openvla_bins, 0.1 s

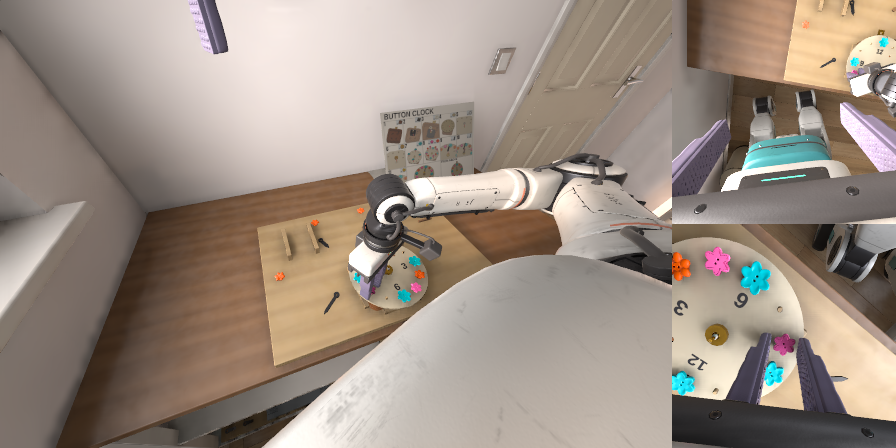R 81 148 523, 0 72 70, -67 52 -54, 31. L -139 -98 116, 0 72 70, 80 -42 43, 128. Base. Camera 541, 0 -72 -70

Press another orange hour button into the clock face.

121 123 126 128 130 130 60 128 128 128 128 128 128 255 128 128 128
